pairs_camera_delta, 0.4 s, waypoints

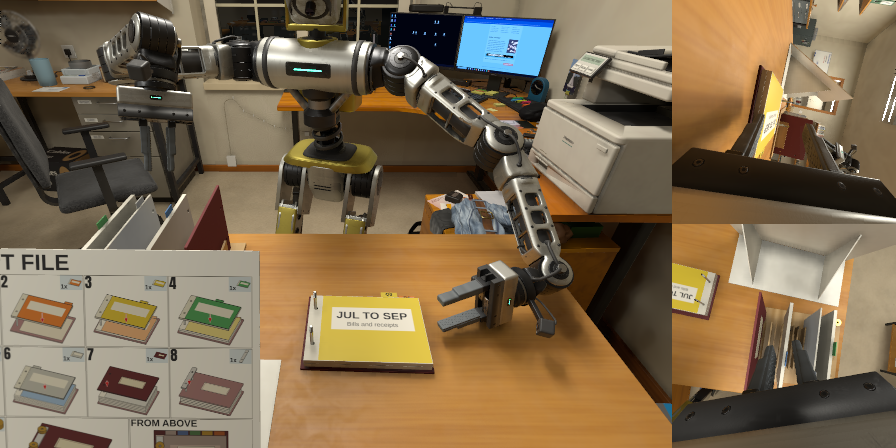R -304 -103 622, -1 99 13, -91 4 -41, 24. L 190 152 624, -95 28 -16, -15 -83 -54, 54. Base. Camera 1327, 1 -84 -55

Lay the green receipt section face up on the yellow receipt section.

R: position x=-122 y=+67 z=+32 rotation rx=+5.1 ry=+22.2 rz=+2.7 | L: position x=+0 y=+1 z=+0 rotation rx=+0.1 ry=+0.0 rz=-0.1 | base forward=+0 left=+0 turn_left=+0.0
